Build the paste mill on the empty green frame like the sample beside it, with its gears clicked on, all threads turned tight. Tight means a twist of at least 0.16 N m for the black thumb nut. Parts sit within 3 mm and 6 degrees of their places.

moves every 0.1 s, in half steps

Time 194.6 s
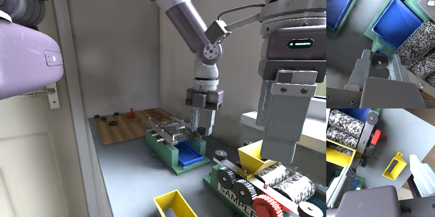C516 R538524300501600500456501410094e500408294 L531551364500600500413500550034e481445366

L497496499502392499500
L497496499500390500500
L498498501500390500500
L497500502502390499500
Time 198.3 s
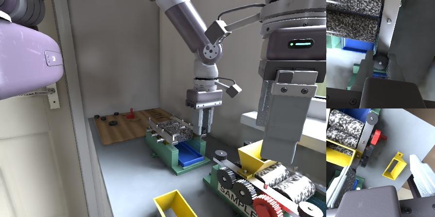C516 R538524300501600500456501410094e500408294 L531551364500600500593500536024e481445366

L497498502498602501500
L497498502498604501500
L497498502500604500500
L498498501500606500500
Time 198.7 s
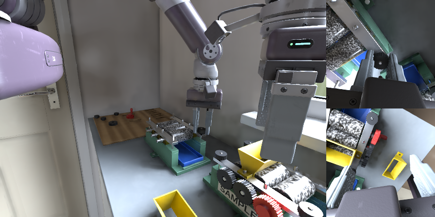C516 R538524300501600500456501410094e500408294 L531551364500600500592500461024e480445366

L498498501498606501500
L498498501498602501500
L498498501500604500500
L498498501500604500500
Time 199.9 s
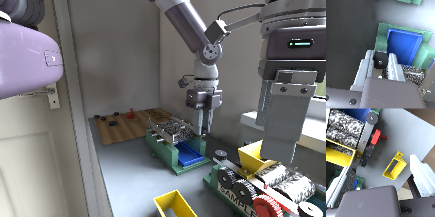C516 R538524300501600500456501410094e500408294 L531551364500600501408500461024e480445366

L498496501498572501500
L498496501498562501500
L498496501498550501500
L498496501500536500500
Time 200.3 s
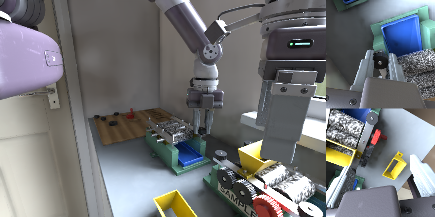C516 R538524300501600500456501410094e500408294 L531551364500600500400500507024e480445366

L498496501500520500500
hold
hold
L498496501500502500510
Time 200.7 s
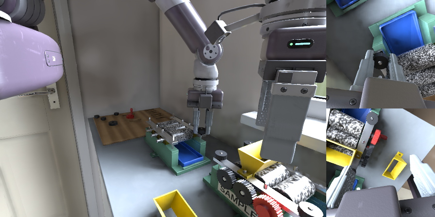C516 R538524300501600500456501410094e500408294 L531551364500600500401500515024e480445366

hold
hold
hold
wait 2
L496496501
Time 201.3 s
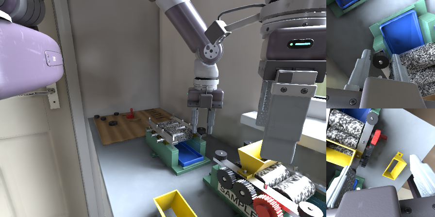C516 R538524300501600500456501410094e500408294 L531551364500600500401500516034e480445366

L496484501
L495470503
L483454511500498500500
L469446522500494500500
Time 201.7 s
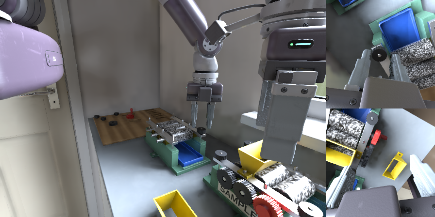C516 R538524300501600500456501410094e500408294 L529545365500600500401500515034e479439367

L445466541500490500500
L424492559500488500500
L412508567498486501500
L411512568499484503505
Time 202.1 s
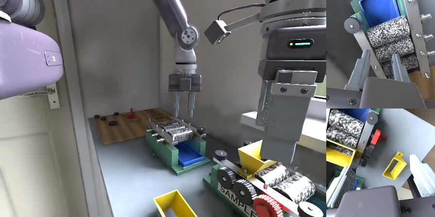C516 R537524300501600500456501410094e500408294 L515541376501600500400501507034e473429374

L411514568501484502500
L408516567501486502500
L410516566500486500500
L411516568500484500500
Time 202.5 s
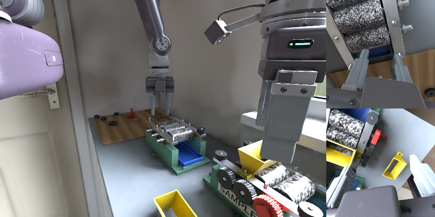C516 R538524300501600500456501410094e500408294 L496545391500600499400500496039e467425384

L409516569501484502500
L409516569501484502500
L410516566501484502500
L410516566501484502500
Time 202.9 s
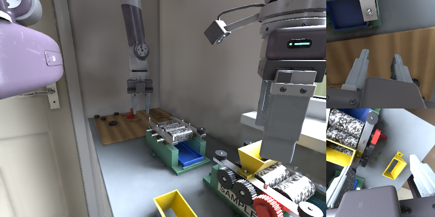C516 R538524300501600500456501410094e500408294 L477549406500600499401500484039e460424398

L411516568500486500500
L412516567502486499500
Re503500501 L411516568503484501500e439514564
Re504500499 L410516566500484500500e429518556
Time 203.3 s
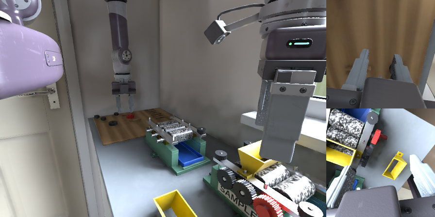C516 R537524301501600500456501410094e500408294 L458553421500600500404500473039e449427413

Re504500499 L412516567500484500500e424518555
L413514569500484500500
L412516570500486500500
Re503500501 L415516568500486500500e424520545
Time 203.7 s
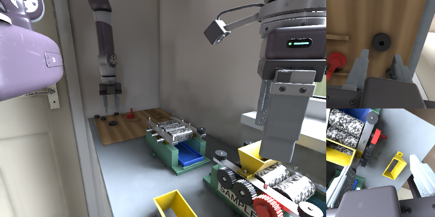C516 R537524301501600500456501410094e500408294 L439556435500600500408500462039e433431426

L424514559500486500500
L438512548503490501500
L462516530503494501500
L484518513
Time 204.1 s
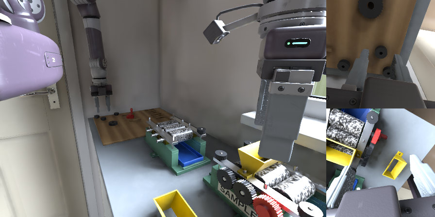C516 R537524301501600500456501410094e500408294 L426560445500600500411500455039e422435432

L493510504
L497502499
hold
hold
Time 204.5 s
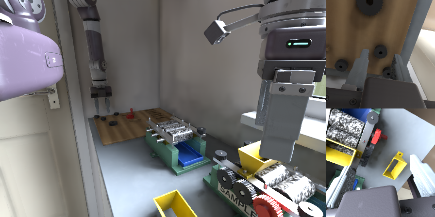C516 R537524301501600500456501410094e500408294 L425562446500600500411500455039e421436432

hold
hold
hold
L501498497
hold
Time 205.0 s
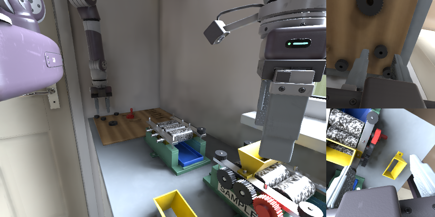C516 R537524301501600500456501410094e500408294 L425562446500600500411500455039e421436432

hold
hold
L497508499500498500500
L497518502
L497530502500498500500
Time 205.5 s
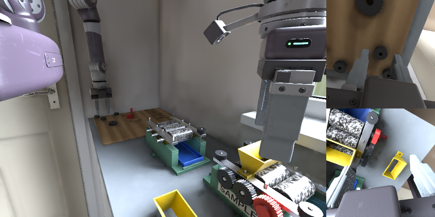C516 R537524301501600500456501410094e500408294 L425564446500600500411500454039e421438433

L496536501
L496532501
L497522499
L499510498
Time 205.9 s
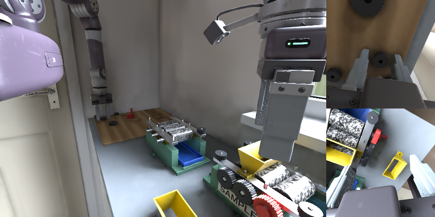C516 R537524301501600500456501410094e500408294 L425571447500600500412500453039e421445435

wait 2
L499498498500500500475
hold
L499498498
hold
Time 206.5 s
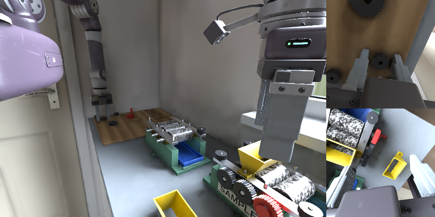C516 R537524301501600500456501410094e500408294 L425571447500600500412500453039e421445435

hold
hold
hold
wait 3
L499486496500498500500
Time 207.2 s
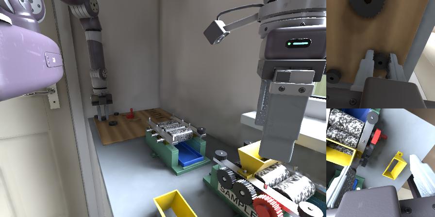C516 R537524301501600500456501410094e500408294 L425571447500600500412500453024e421445435

L505476492500496500500
Re502500499 L520474475500490500500e515478476
Re503500498 L535478455500480500500e529480460
Re504500499 L550476438500472500500e540478445
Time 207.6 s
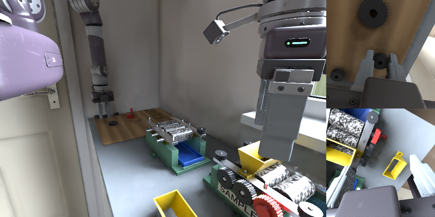C516 R537524301501600500456501410094e501407294 L428567443500600500415500448024e425441430

Re504500499 L560474427500466500500e548476431
L565472424500464500500e548476428
L565472424500464500500e550476431
L566472421498464501500e547476426
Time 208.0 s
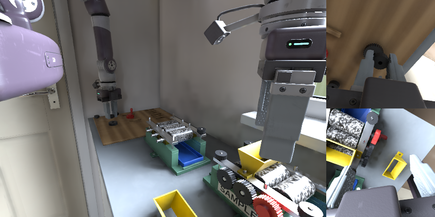C516 R538524301501600500456500410094e501407294 L443561426500600501433501426024e436435415

L565474424498464501500e543478427
L564472422500462500500
L564472422499464498500
L566474421499464498500
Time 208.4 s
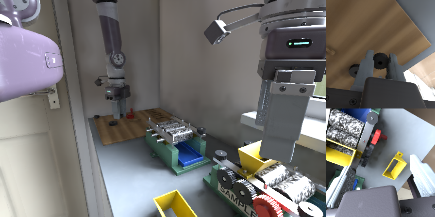C516 R537524301501600500456501410094e501407294 L458555409500600501456501410024e445430399

L567474423499464498500
L565472424497464499500
L565472424497464499500
L567474423499464498500
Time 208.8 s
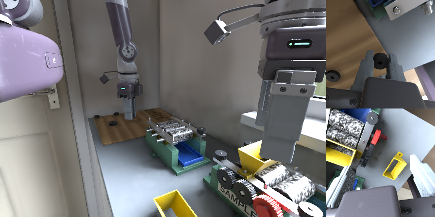C516 R538524300501600500456501410094e501407294 L473549392500600501482501402024e452426385

L567474423499464498500
L567472423497462499500
L567472423497462499500
L565474424499464498500
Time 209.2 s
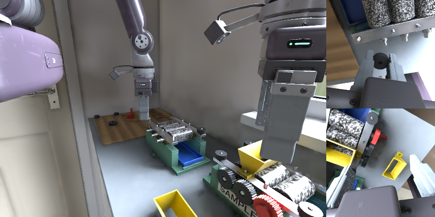C516 R538524300501600500456501410094e501407294 L487543375500600501510501401024e456424373

L567472423499464498500
L568472425497464499500
L563474428497464499500
L553478439499470498500
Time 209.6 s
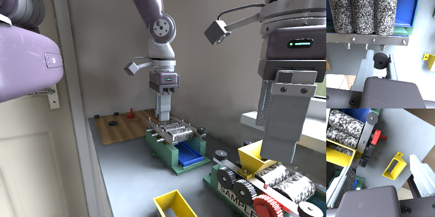C516 R538524300501600500456501410094e501407294 L502538359499600500537501407024e460425363

L540486452499478498500
L523500473499486498500
L510510489
L501508497
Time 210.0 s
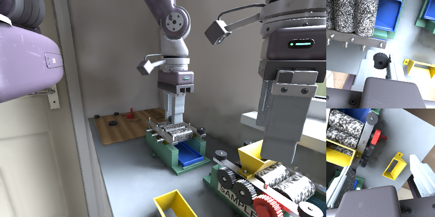C516 R538524300501600500456501410094e501407294 L508537352500600500547500412024e463428359

L498502501500500500500
hold
hold
hold
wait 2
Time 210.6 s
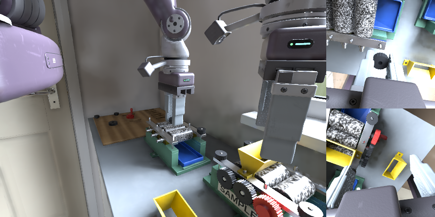C516 R538524300501600500456501410094e501407294 L508538352500600500547500412024e463428359

L495498503
hold
hold
L497498499
hold
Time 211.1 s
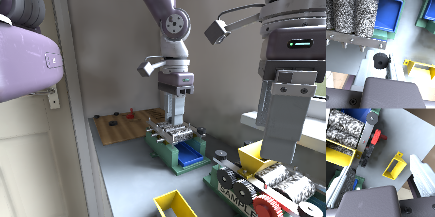C516 R538524300501600500456501410094e501407294 L508538352500600500547500412024e463428359

L497504499
L497514502
L497524502
L497530499
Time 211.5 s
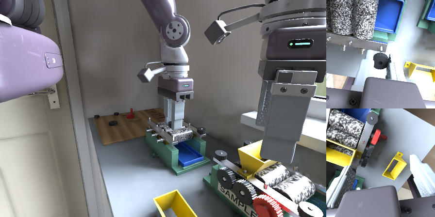C516 R538524300501600500456501410094e501407294 L508542352500600500547500412024e464430359

L497530499
L497522499
L498516501
L498514501
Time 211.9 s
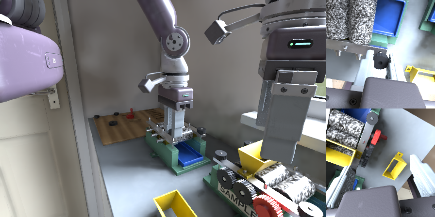C516 R538524300501600500456501410094e501407294 L508547352500600500547500412024e466434359

L496516501
L496518501
L498512501
hold
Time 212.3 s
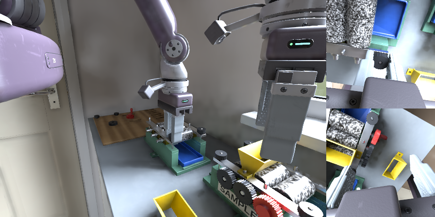C516 R538524300501600500456501410094e501407294 L508550352500600500547500412024e467437359

hold
hold
L497502499498534501500
L497502499498570501500
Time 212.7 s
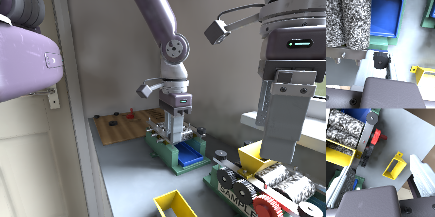C516 R538524300501600500456501410094e501407294 L508550352500600500531500405024e467437359

L497502499500590500500
L497500499498602501500
L497500499498606501500
L497500499498608501500
